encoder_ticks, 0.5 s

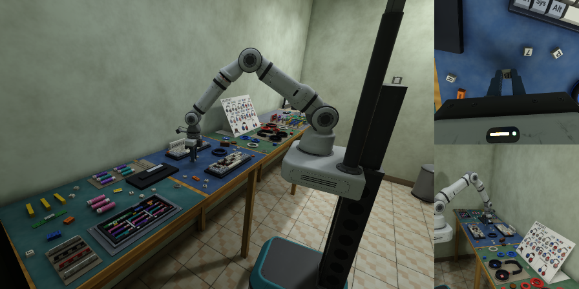R joints -19 51 92 0 38 9, 617 188 40, -1 0 -100, 17 -99 0, 17. Torso joints 592. Base. Camera 35 1050 523, 43 -83 -36, -88 -47 3
1836,2629,3090,2049,2477,2150,17,592,0,0,2048

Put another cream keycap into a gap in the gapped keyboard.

1842,2533,3207,2052,2459,1660,9,592,0,0,2048
